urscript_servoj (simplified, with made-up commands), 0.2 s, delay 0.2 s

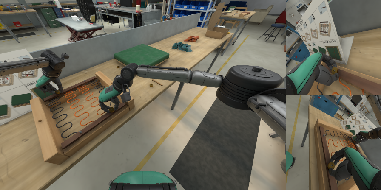R joints 92 15 -91 91 99 -51 -26, 421 151 83, 0 3 -100, -11 99 3, 16, tips 13 32 124, 24 64 126, 6 62 125, -10 40 62, -21 39 56. L joints 110 59 -116 81 63 -92 115, 545 491 81, -2 4 -100, 3 -100 -4, 17, tips 16 -31 124, 24 -64 125, 6 -63 125, -10 -40 61, -21 -40 55. Torso joints 218. Base. Head 0 38. Camera 153 0 467, 68 0 -73, 0 -100 0
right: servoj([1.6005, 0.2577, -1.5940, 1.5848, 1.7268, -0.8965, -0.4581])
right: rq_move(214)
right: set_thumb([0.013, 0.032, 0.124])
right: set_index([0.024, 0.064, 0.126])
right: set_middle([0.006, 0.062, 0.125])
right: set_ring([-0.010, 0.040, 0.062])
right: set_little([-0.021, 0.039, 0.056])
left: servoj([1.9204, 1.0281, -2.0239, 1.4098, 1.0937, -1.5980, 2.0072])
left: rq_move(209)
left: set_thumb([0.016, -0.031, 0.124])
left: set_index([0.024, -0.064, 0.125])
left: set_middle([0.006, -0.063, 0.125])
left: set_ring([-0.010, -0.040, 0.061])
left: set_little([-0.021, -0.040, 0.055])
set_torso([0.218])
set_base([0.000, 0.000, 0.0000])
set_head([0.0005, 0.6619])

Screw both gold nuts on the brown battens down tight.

right: servoj([1.6375, 0.2860, -1.6572, 1.8441, 1.0300, -0.9446, 0.7249])
right: rq_move(253)
right: set_thumb([0.018, 0.053, 0.117])
right: set_index([0.022, 0.049, 0.121])
right: set_middle([0.005, 0.053, 0.121])
right: set_ring([-0.010, 0.040, 0.059])
right: set_little([-0.021, 0.040, 0.053])
left: servoj([2.0181, 1.2681, -2.0899, 1.6567, 0.9432, -1.2427, 1.5368])
left: rq_move(248)
left: set_thumb([0.016, -0.051, 0.118])
left: set_index([0.022, -0.053, 0.122])
left: set_middle([0.006, -0.054, 0.122])
left: set_ring([-0.010, -0.040, 0.058])
left: set_little([-0.021, -0.041, 0.052])
set_base([0.000, 0.000, -0.0004])
